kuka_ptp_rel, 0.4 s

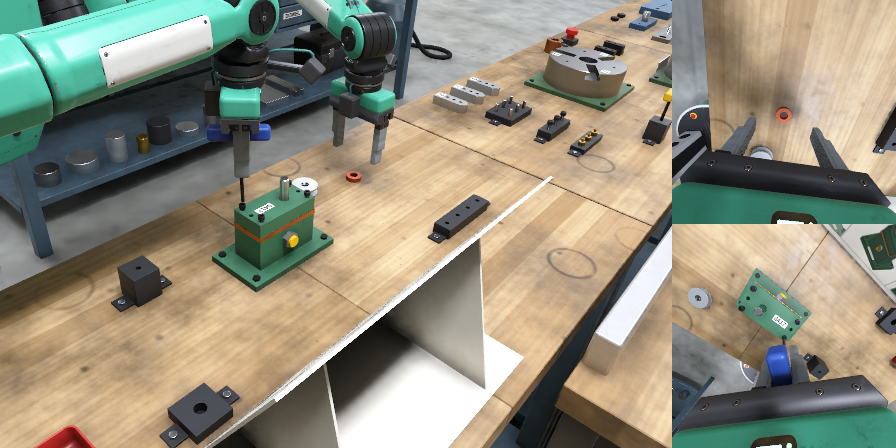R joints 104 3 -88 78 -77 95 -138, 570 107 170, 0 0 -100, 55 -83 0, 17. L joints 116 59 -120 94 102 -81 -73, 604 419 67, 0 0 -100, 97 -23 0, 80. Torso joints 534. Camera 985 -468 580, -34 74 -58, 88 46 7

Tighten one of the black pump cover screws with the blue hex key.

R: PTP_REL {A1 -0.38, A2 0.07, A3 -0.35, A4 0.24, A5 -0.19, A6 -0.40, A7 -11.33}
R: GRIP(0.0)
